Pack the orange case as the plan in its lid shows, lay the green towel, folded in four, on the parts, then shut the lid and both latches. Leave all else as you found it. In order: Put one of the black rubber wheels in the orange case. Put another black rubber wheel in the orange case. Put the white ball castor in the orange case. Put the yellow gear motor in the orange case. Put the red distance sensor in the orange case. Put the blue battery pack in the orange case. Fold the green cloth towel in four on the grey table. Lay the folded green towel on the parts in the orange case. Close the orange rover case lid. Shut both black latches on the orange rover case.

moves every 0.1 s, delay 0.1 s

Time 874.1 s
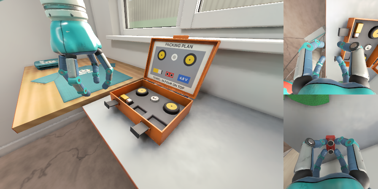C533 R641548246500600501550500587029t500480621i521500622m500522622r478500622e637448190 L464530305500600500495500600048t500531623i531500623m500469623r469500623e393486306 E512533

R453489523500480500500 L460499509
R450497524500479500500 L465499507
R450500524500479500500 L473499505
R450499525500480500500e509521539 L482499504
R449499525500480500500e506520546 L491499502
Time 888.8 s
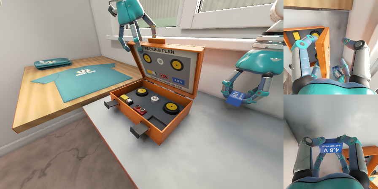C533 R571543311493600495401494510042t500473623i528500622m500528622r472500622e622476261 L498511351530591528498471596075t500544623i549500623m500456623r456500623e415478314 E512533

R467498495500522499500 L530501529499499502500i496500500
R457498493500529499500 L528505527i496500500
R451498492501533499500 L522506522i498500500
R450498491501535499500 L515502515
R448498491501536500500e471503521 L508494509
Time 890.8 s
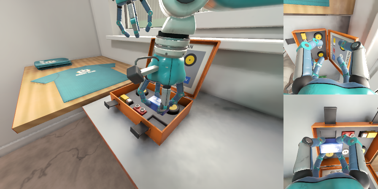C533 R509543302494600506502494600042t500473623i528500622m500528622r472500622e583483283 L492503352522595521498478598055t500534623i535500623m500466623r466500623e416471315 E512533

L464518469495499505500t500486495i481500493m500519493r519500493
L464519469495499505500t500501501i501500501m500499501r498500501
L464519469495499505500t500505502r493500502
L465519469495499505500
L465518470495499505500
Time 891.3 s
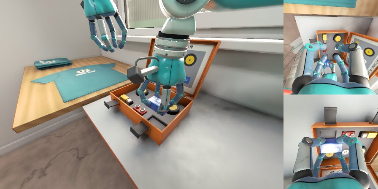C533 R509543302494600506502494600042t500473623i528500622m500528622r472500622e583483283 L472514336514598514498487599040t500527623i526500622m500474622r474500622e397476309 E512533

L465518470495499504500i502500500
L464519469495499504500
L465519470495499505500
L467517471495499505500
L470515473496499504500
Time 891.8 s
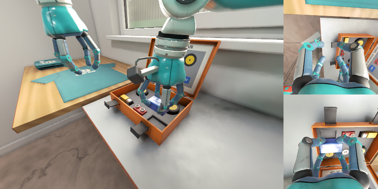C533 R509543302494600506502494600042t500473623i528500622m500528622r472500622e583483283 L453524319505600505497495600048t500530623i531500623m500469623r470500623e381478299 E512533

L477512480497499503500
L484508486498499502500
L492503493
L498500497499500501500
hold
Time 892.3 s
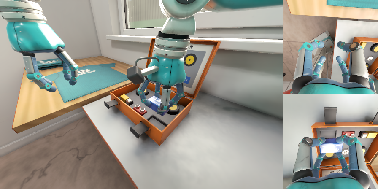C533 R509543302494600506502494600042t500473623i528500622m500528622r472500622e583483283 L442530310501600501495499600048t500530623i531500623m500469623r470500623e372478291 E512533

hold
L500498500
hold
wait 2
R500507498
R501517497e500508499
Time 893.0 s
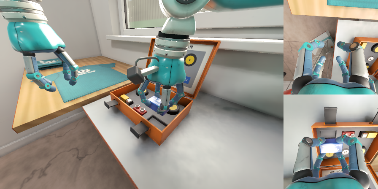C533 R509543302494600506502494600042t500473623i528500622m500528622r472500622e583483283 L442530310500600500495500600048t500530623i531500623m500469623r470500623e373478292 E512533

R501525497e500512498
R501527498e499515497
R500522498e499514497
R500514499e499509498
R500510499e499506499
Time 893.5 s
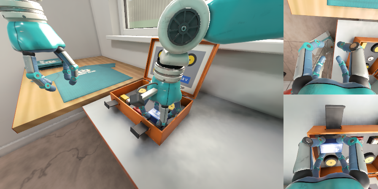C533 R510555301494600506502494600042t500473623i528500622m500528622r472500622e583490282 L442530310500600500495500600048t500530623i531500623m500469623r470500623e373478292 E512533

R500508500
hold
R500502499
Ri472499486r530499485
R500501498i472499486r530499485
